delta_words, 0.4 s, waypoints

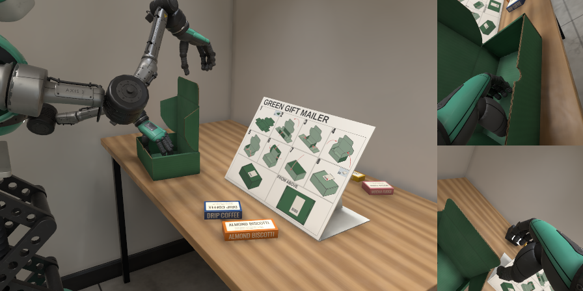R -72 132 1154, 10 99 6, 70 -11 70, 60, tips 15 9 124, 21 85 125, 4 84 125, -13 85 122, -28 87 110. L -225 467 1224, 9 99 13, -86 1 51, 61, tips 15 -9 125, 21 -86 125, 4 -84 125, -12 -84 121, -28 -87 109. Base. Camera 1265, 0 32 95, 100 -1 0

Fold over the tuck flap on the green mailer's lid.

R right 39 down 16 away 73 tipaway 1 cw 1 close 1t500500500i500500500m500500500r500500500l500500500 L left 1 down 14 tipaway 0 close 1t504497501i500498500m500500500r500500500l500500500 B500500500
